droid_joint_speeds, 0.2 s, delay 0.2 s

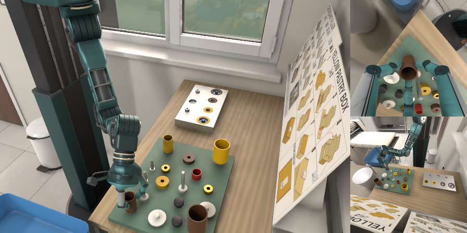R joints 37 28 101 -22 -94 -153, 432 -320 88, 0 0 -100, -29 96 0, 37, tips 0 -27 153, 23 13 153, -23 13 153. Torso joints 685. Base. Camera 793 -720 810, -35 71 -61, 90 44 -1

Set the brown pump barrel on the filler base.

[0.00, 0.08, 0.10, -0.01, -0.17, -0.07, 0.87, 0.000, 0.037, -0.019, -0.048, -0.029, -0.027, 0.050, -0.029, -0.028, 0.000, 0.000, 0.000, 0.00]
